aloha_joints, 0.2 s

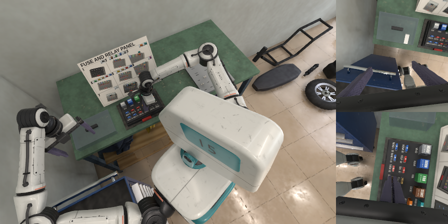R joints 104 29 -108 97 -77 67 -8, 484 -71 907, 6 19 -98, 95 -32 0, 4. L joints 124 47 -100 86 113 -106 41, 468 283 1116, 0 0 -100, 0 -100 0, 128. Torso joints 335. Base. Camera 25 133 1822, 34 -27 -90, -71 -70 -5
[2.170, 0.820, -1.754, 1.508, 1.965, -1.854, 0.707, 1.00, 1.811, 0.510, -1.883, 1.685, -1.349, 1.165, -0.135, 0.03, 0.335, 0.000, 0.000, 0.000]

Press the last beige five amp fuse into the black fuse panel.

[2.168, 0.818, -1.754, 1.503, 1.964, -1.854, 0.705, 1.00, 1.795, 0.507, -1.891, 1.681, -1.365, 1.150, -0.131, 0.00, 0.335, 0.000, 0.000, 0.000]
